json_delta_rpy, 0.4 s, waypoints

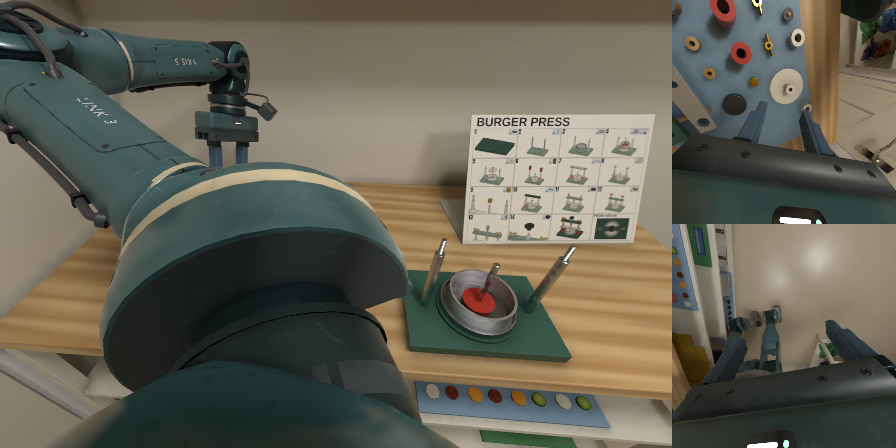R 307 -281 263, 0 0 -100, 0 -100 0, 110. L 2 623 191, -20 -30 -93, -72 -59 35, 46. Base. Head 72 39. Camera 55 81 483, 23 74 -64, 95 -30 0

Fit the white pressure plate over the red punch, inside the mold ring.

{"right": {"position": {"x": 0.1, "y": 0.2, "z": 0.2}, "rotation": {"roll": -0.1, "pitch": 0.0, "yaw": 0.0}}, "left": {"position": {"x": -46.5, "y": -32.0, "z": -73.9}, "rotation": {"roll": -13.0, "pitch": -21.6, "yaw": -14.7}}}
